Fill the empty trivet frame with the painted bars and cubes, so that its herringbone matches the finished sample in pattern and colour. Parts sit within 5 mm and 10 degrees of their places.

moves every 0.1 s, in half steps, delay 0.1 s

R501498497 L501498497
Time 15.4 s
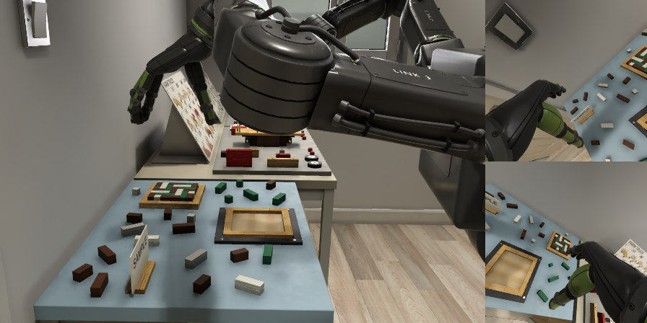C516 R520552504500600499402501518096t515488623i521606624m504606625r487607622l472604602e606479539 L479536432500600500598500481096t515512623i521394624m504394625r487393622l472396602e514512355

B501496501
B502486503
B504473506
B507461509
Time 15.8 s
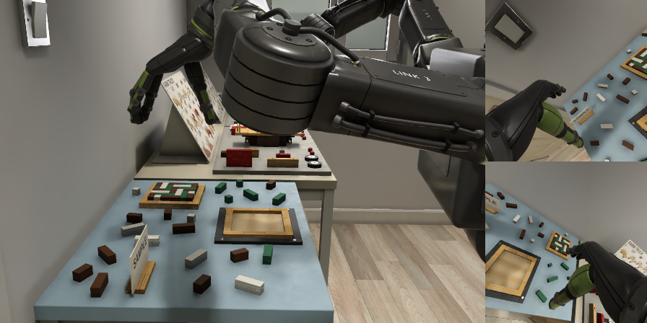C516 R520552505501600500402501518096t515488623i521606624m504606625r487607622l472604602e606479541 L478536433500600500598500482096t515512623i521394624m504394625r487393622l472396602e514512357

B509452511
B510447512
B510445513
L502498495 B510447513
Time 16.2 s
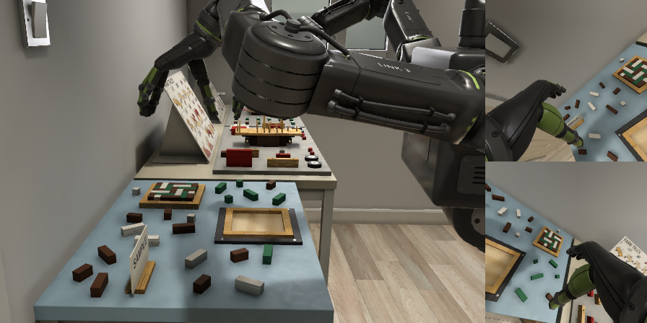C516 R517552523500600499401501515096t515488623i521606624m504606625r487607622l472604602e602479561 L478536450500600499599500485096t515512623i521394624m504394625r487393622l472396602e516512374

B508454511
B506463509
B504474506
B502487503
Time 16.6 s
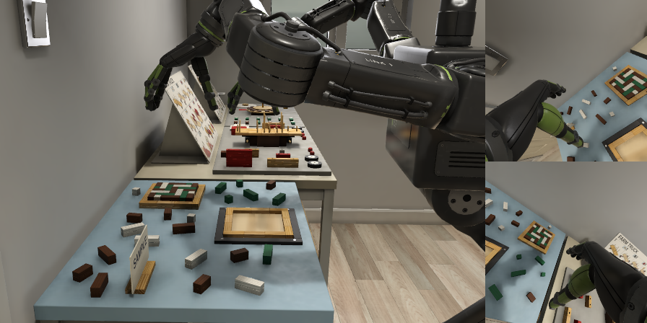C516 R514552541501600499401501512096t515488623i521606624m504606625r487607622l472604602e597479581 L477536467500600499599500488096t515512623i521394624m504394625r487393622l472396602e518512391

hold
hold
hold
hold
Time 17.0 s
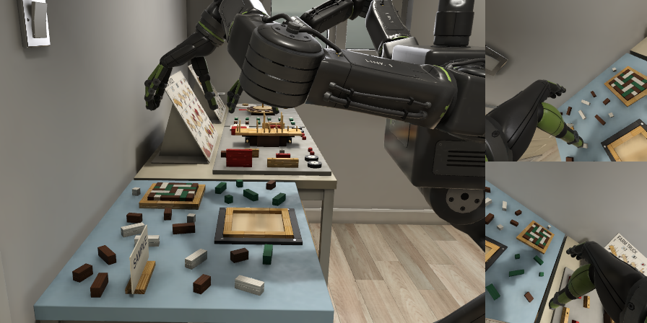C516 R514552543501600499401501511096t515488623i521606624m504606625r487607622l472604602e596478584 L477536468500600500599500489096t515512623i521394624m504394625r487393622l472396602e518512393

hold
hold
hold
hold
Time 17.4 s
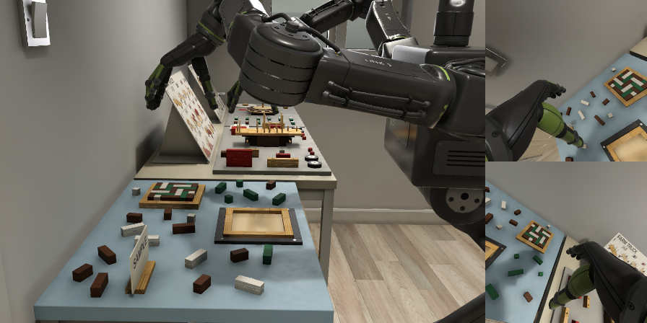C516 R514552544501600499401501511096t515488623i521606624m504606625r487607622l472604602e596479584 L477536469500600499599500489096t515512623i521394624m504394625r487393622l472396602e518512394

hold
Rm500497500
Ri498500500m500480498r500487501l500497502
Ri496500500m500453483r500460494l502476507 L502498499
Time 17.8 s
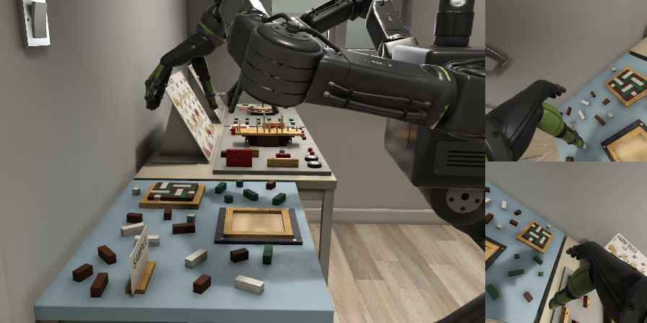C516 R514552543501600499401501511096t515488623i521606624m504604625r487606622l472604602e596479584 L477536468500600500599500489096t515512623i521394624m504394625r487393622l472396602e518512394

Ri495500500m502444459r502439468l506444494
Rm502460454r503449451l507439465
Ri498500500m502484467r502475452l504461454
Rr501495473l502490464
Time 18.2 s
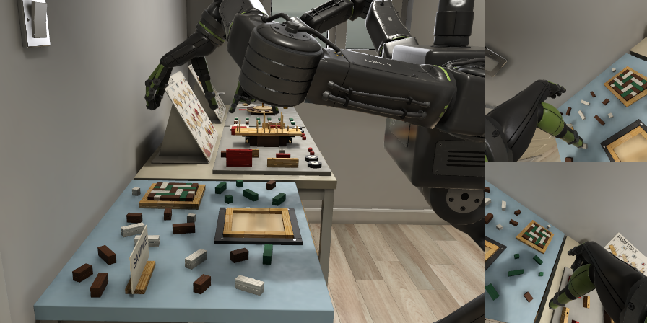C516 R514552543501600499401501511073t515488623i516605624m506547589r489545593l477549597e596479584 L477536469500600499599500489096t515512623i521394624m504394625r487393622l472396602e518512394

Rm500499496l500500488
Rl501500497
R503498501m500500499l501500498
R501496508
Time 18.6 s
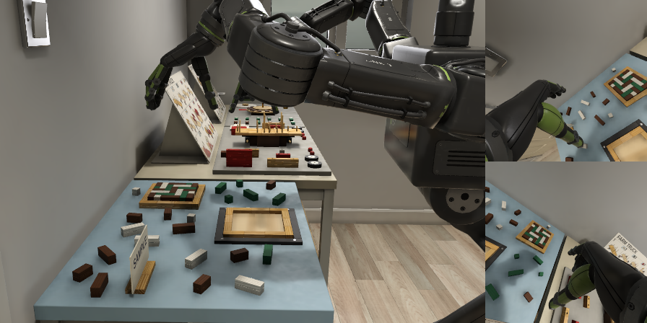C516 R514552543501600499401501511072t515488623i516605624m506543575r490540566l478538563e596479584 L477536469500600499599500489096t515512623i521394624m504394625r487393622l472396602e518512394

R501492521503502501500
R504488533503504501500
R507488547502504499500l500501499
R509488559504504499500
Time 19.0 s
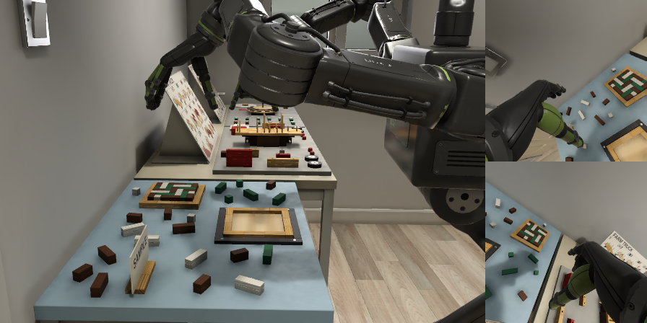C516 R514551549500600500401500513072t515488623i516605624m506544574r490540566l479538561e599481586 L477536468500600500599500489096t515512623i521394624m504394625r487393622l472396602e518512394

R512490566e537528518
R517494568503502497500
R521500569500500496500
R524508570497496492500
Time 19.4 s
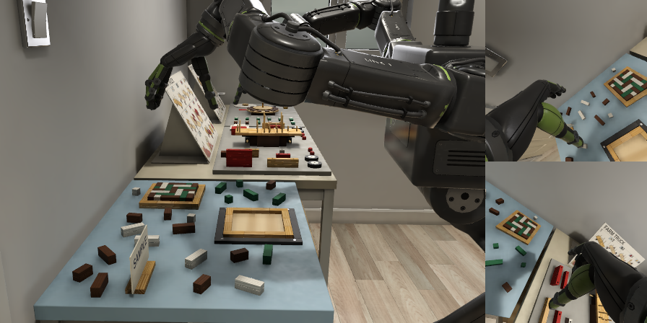C516 R516550562501600502401501514072t515488623i516605624m506544574r490540566l479539560e608488591 L477536469500600500599500489096t515512623i521394624m504394625r487393622l472396602e518512394

R525516563497490491500
R524524553495484491500e524570523
R521534539493478492500e515582524
R517542523490472491500e504584522
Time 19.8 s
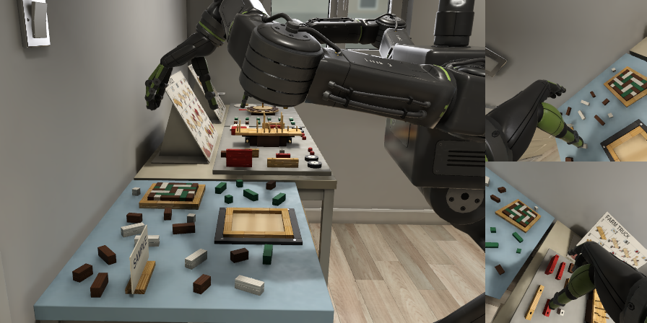C516 R521555577508600497400508505072t515488623i516605624m506544574r490540566l479539560e615502596 L477536469500600499599500489096t515512623i521394624m504394625r487393622l472396602e518512394

R509544507488464492500e492582518
R499546492489456493500e478580515
R492546477490450497500e461578510
R484540463489446500500e453574505 Le501500504
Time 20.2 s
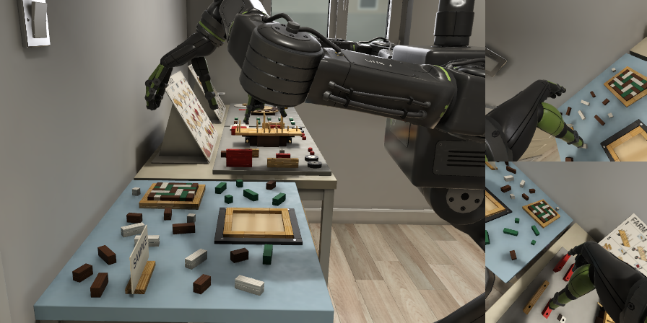C516 R523564578514599492403512480072t515488623i516605624m506544574r490540566l479539560e613520600 L477536469500600499599500489096t515512623i521394624m504394625r487393622l472396602e518512394

R478534453491442503500e443564502
R470524443492436507500e428552497
R469520439495434508500e427540493
R469510439495436510500e426526489
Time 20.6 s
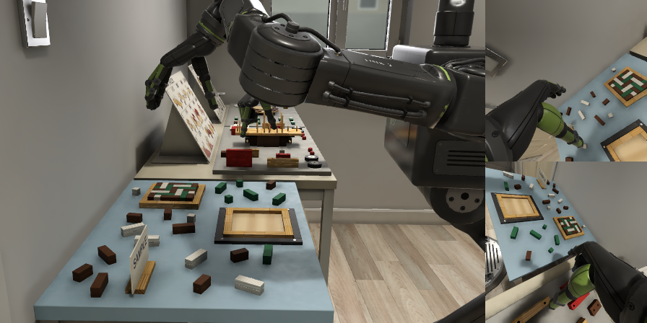C516 R517572567515598492424507435072t515488623i516605624m506544574r490540566l479539560e601534601 L477536469500600499599500489096t515512623i521394624m504394625r487393622l472396602e518512394

R470502441498440511500e429518486
R473496444500444513500e432508484
R474492448500446513500e436500483
R476488453500452513500e443494483
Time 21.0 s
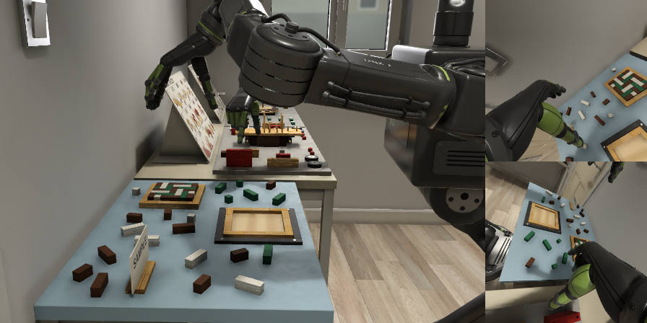C516 R511573556511599496455501411072t515488623i516605624m506544574r490540566l479539560e585538598 L477536469500600499599500489096t515512623i521394624m504394625r487393622l472396602e518512394

R480486458500458511500e449492483
R485488465502464510500e456486484
R489490470503470508500e463486486
R492490477502478506500e472488489
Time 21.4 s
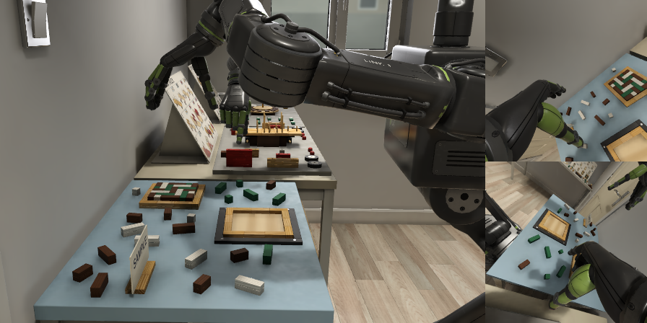C516 R505571547502600499489499401072t515488623i516605624m506544574r490540566l479539560e574536594 L477536469500600499599500489096t515512623i521394624m504394625r487393622l472396602e518512394

R494492485501486504500
hold
R501496497501498502500
hold
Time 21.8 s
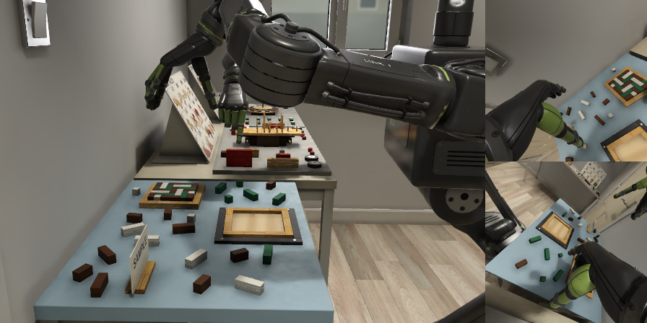C516 R504570544500600500498500400072t515488623i516605624m506544574r490540566l479539560e570534593 L477536469500600499599500489096t515512623i521394624m504394625r487393622l472396602e518512394

R502498499500500500500
hold
hold
Li499500500m500513500r500505501
Li496500500m500539491r500528499l501515506
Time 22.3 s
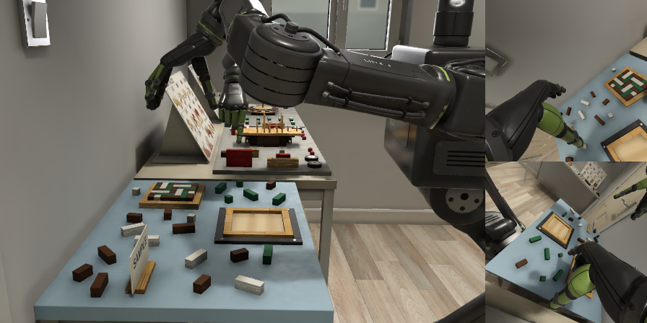C516 R504570544500600500499500400072t515488623i516605624m506544574r490540566l479539560e570534593 L477536469500600499599500489096t515512623i521394624m504394625r487393622l472396602e518512394

Li495500500m501557468r501560478l505546502
Li495500500m502547454r502559452l507563478
Lm502523459r504535447l506548454
Ll504520457
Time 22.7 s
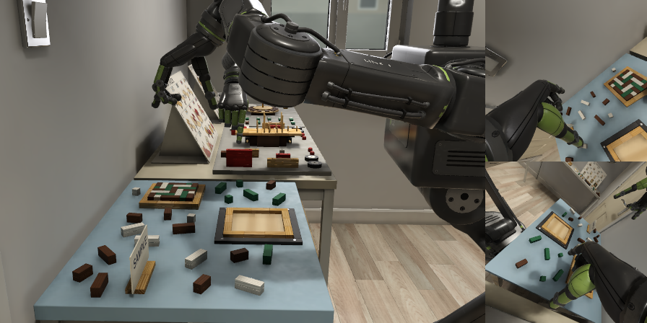C516 R504570544500600500499500400072t515488623i516605624m506544574r490540566l479539560e570534593 L477536469500600499599500489074t515512623i516395624m505451596r488452601l475442604e518512394

Ll500501478
Ll501500496
Ll501500498
Ll501500498
hold
Rt500503501i500497501 Lt500497501i500506501l500499499
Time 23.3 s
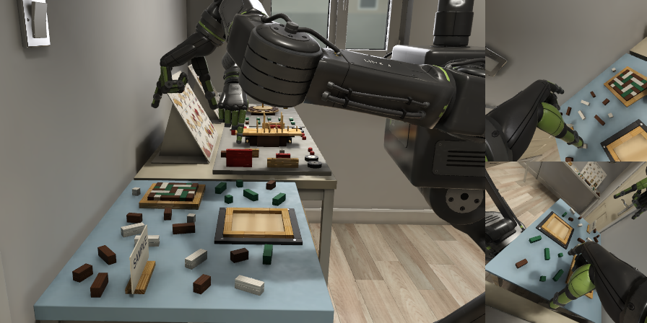C516 R504570544500600500499500400072t515488623i516605624m506544574r490540566l479539560e570534593 L477536469500600499599500489072t515512623i515395624m506456574r490460566l479462561e518512394

R503500497t500512501i500489501 L508510493t500488502i500517502
R503504497i500489501 L515526484t500489501i500516501
R501512497t500513500i500487500 L526544471500510500500t500487500i500513500
R501520497t500511500i500487500 L534560464500522500500t500491500i500511500
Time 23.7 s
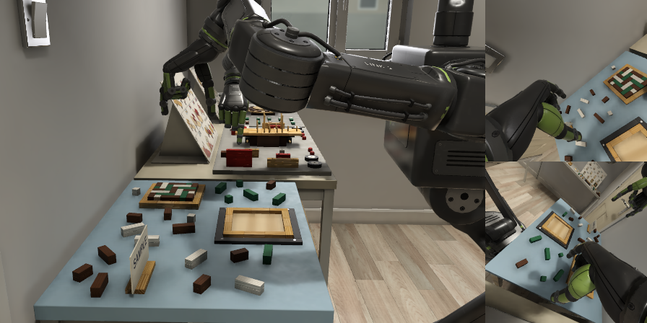C516 R504570544500600500499500400057t515498625i516595625m506544574r490540566l479539560e570534593 L479539467500600499599500489055t515503625i515409626m506456574r490460566l479461560e518514392

R503528497t500513500i500487500 L535566462500530500500t500489500i500513500
R503532497t500514500i500487500 L534562464500532500500t500487500i500513500
R503534497t500512500i500488500 L532556467500532500500i500505500
R502536499t500510500i500495500 L531554469500532500500t500490500i500505500
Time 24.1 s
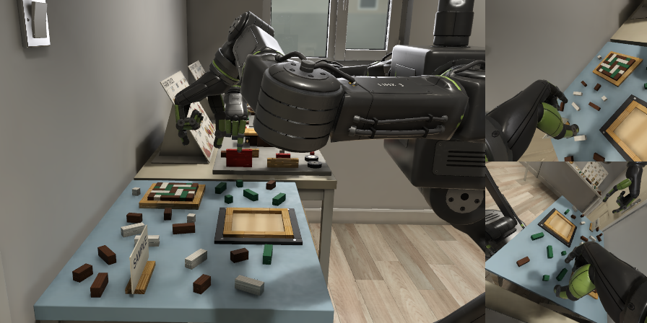C516 R504578544500600500499500400032t515514624i516578625m506544574r490540566l479539560e571536593 L486554459499600499594501466032t515488625i515425625m506456574r490460566l479461560e522523378

R502534499500500500500t500502500i500496500 L528552471502532499500t500499500i500502500
R501532497t500502500i500497500 L528550471501532497500t500491499i501513498m500500498r500500498l500500498
R503530497t500499500i500499500 L528548471499532498500t500496500i500501500m500501500r500499500l500500499
R504528499t501511498i501490498m500500498r500500498l500500499 L528548471500532500500t500496500m500500501
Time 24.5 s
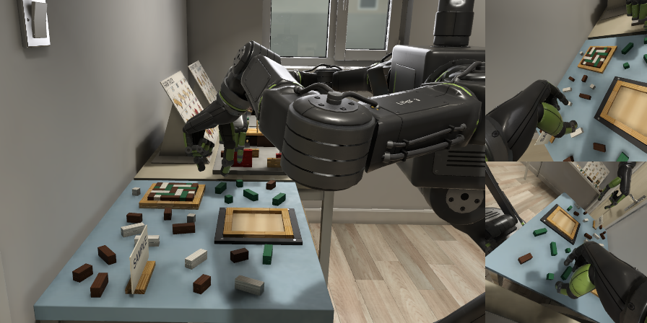C516 R504584544500600500499500400024t515519624i516573625m506543574r490540566l479539560e572539592 L492564454500600500585500447024t515482624i515430625m506456574r490460566l479461560e529530367

R502524499500500500500t500503500i500498500m501500500r500500499l500499500 L528550471500532500500m500500501r500500501l500500501
R502522499t501512498i501489498m500500498r500500498l500500498 L528552471500530500500
R501520497t499497501i499504501m500500501r500500501l500500501 L529556470500530500500
R501518497 L529558468500532500500
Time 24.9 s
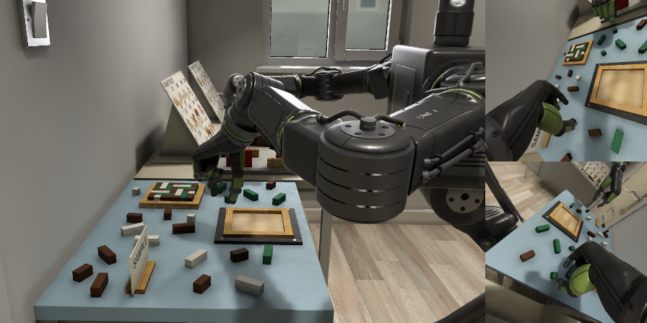C516 R505591544501600500499500400011t516528623i516565624m506543573r490540565l478539559e572541592 L498577447499600499568500427021t515478625i515429625m506456574r490460566l478461560e537536358

R502514499500500500500 L528556471500528500500
R502512499 L523552475500524500500
R502510499 L518546480500518500500
R502508499 L512538487500512500500
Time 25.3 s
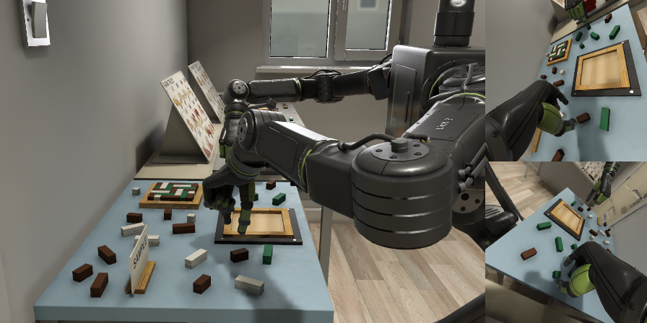C516 R505594544501600500499500400019t515523625i515571625m506543574r490540566l478539560e572543592 L503588442499600499553500415021t515478625i515429625m506456574r490460566l478461560e545539351

R502504499 L508528493
R502502499 L503518497500502500500
L502508499
hold
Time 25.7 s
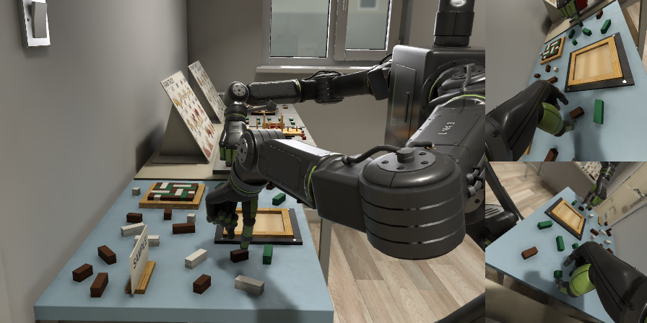C516 R505596544501600500499500400019t515523625i515571625m506543574r490540566l478539560e572544592 L504595440499600499548500412021t515478625i515429625m506456574r490460566l478461560e547541350

hold
L502498499
hold
hold
R502496499 L502496499
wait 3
